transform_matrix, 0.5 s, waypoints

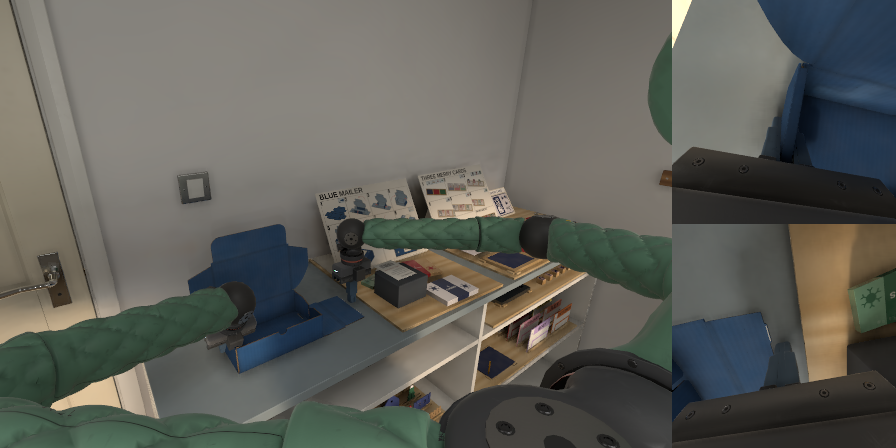R 853 -27 17, -1 0 -100, 18 -98 0, 0. L 788 354 19, 51 9 -85, 18 -98 0, 9. Base. Camera 5 413 604, 85 -39 -34, -42 -91 -1
right matrix: 0.983 0.183 -0.007 0.853 0.183 -0.983 0.001 -0.027 -0.007 -0.002 -1.000 0.017; gripper: 0.000
left matrix: 0.839 0.177 0.514 0.788 0.151 -0.984 0.091 0.354 0.522 0.001 -0.853 0.019; gripper: 0.009
base: 0.000 0.000 0.000

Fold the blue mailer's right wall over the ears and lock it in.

right matrix: 0.983 0.184 -0.006 0.853 0.184 -0.983 0.001 -0.017 -0.006 -0.002 -1.000 0.011
left matrix: 0.821 0.175 0.543 0.790 0.146 -0.985 0.097 0.355 0.552 0.000 -0.834 0.009; gripper: 0.007
